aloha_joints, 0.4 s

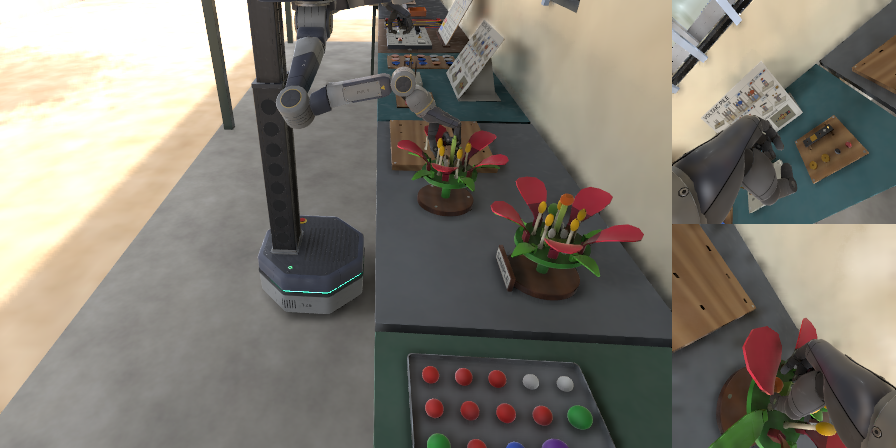R joints 92 55 -80 97 50 -59 -17, 480 -466 973, 12 -27 -96, 98 19 7, 19, tips 15 24 124, 15 71 125, 7 43 74, -10 40 66, -21 39 59. L joints -18 101 83 123 -67 -100 -103, 370 369 1112, -1 0 -100, -100 0 1, 11, tips 17 -28 107, 17 -65 108, 6 -43 74, -10 -40 66, -21 -39 59. Torso joints 649. Base. Camera 272 -1591 1519, -8 81 -58, 100 9 -2
[-0.306, 1.760, 1.445, 2.140, -1.174, -1.738, -1.792, 0.12, 0.017, -0.028, 0.107, 0.017, -0.065, 0.108, 0.006, -0.043, 0.074, -0.010, -0.040, 0.066, -0.021, -0.039, 0.059, 1.599, 0.958, -1.395, 1.690, 0.875, -1.022, -0.290, 0.19, 0.015, 0.024, 0.124, 0.015, 0.071, 0.125, 0.007, 0.043, 0.074, -0.010, 0.040, 0.066, -0.021, 0.039, 0.059, 0.649, 0.000, 0.000, 0.000]

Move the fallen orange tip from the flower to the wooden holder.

[-0.305, 1.760, 1.445, 2.140, -1.174, -1.738, -1.793, 0.12, 0.017, -0.028, 0.107, 0.018, -0.065, 0.108, 0.006, -0.043, 0.074, -0.010, -0.040, 0.066, -0.021, -0.039, 0.059, 1.601, 0.939, -1.407, 1.662, 0.867, -0.994, -0.312, 0.20, 0.015, 0.024, 0.124, 0.015, 0.071, 0.125, 0.007, 0.044, 0.073, -0.010, 0.040, 0.065, -0.022, 0.039, 0.059, 0.649, 0.000, 0.000, 0.000]
